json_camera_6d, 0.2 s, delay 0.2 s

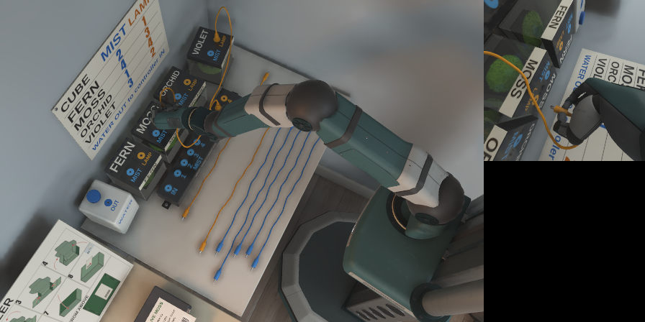R -233 -160 1318, -34 -57 75, -92 35 -15, 1, tips 19 34 106, 19 56 108, 7 45 62. Base. Camera 1361, 2 -37 -93
{"arm": {"position": [-0.233, -0.160, 1.318], "rotation": [0.175, 0.743, 0.646, -0.924, 0.350, -0.152], "gripper": 0.001, "thumb": [0.019, 0.034, 0.106], "index": [0.019, 0.056, 0.108], "middle": [0.007, 0.045, 0.062]}, "base": [0.000, 0.000, 0.000]}

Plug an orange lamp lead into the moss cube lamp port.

{"arm": {"position": [-0.233, -0.152, 1.338], "rotation": [0.140, 0.725, 0.674, -0.923, 0.343, -0.177], "gripper": 0.000, "thumb": [0.019, 0.041, 0.102], "index": [0.020, 0.049, 0.104], "middle": [0.007, 0.044, 0.063]}, "base": [0.000, 0.000, 0.000]}
